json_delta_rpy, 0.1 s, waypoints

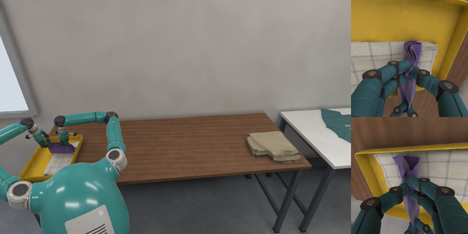R 542 -24 922, 37 1 -93, -82 47 -32, 0, tips 0 -8 145, 12 4 146, -12 3 147. L 589 80 923, 23 -29 -93, 87 -36 33, 0, tips 0 8 145, 12 -6 145, -12 -5 147. Base. Camera -899 2 1877, 72 -45 -52, -53 -85 0

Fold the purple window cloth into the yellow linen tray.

{"right": {"position": {"x": -16.5, "y": 7.1, "z": -13.0}, "rotation": {"roll": 0.0, "pitch": -0.2, "yaw": 0.0}, "grip": 0.01, "thumb": {"thumb_x": 0.0, "thumb_y": 25.4, "thumb_z": -15.1}, "index": {"index_x": 0.0, "index_y": -17.9, "index_z": -10.1}, "middle": {"middle_x": 0.0, "middle_y": -22.4, "middle_z": -12.6}}, "left": {"position": {"x": -16.0, "y": 7.9, "z": -12.4}, "rotation": {"roll": -0.1, "pitch": -0.1, "yaw": 0.1}, "thumb": {"thumb_x": 0.0, "thumb_y": -25.7, "thumb_z": -15.7}, "index": {"index_x": 0.0, "index_y": 17.0, "index_z": -8.8}, "middle": {"middle_x": 0.0, "middle_y": 22.0, "middle_z": -12.2}}, "base": {"forward": -0.1, "left": -0.1, "turn_left": 0.0}}
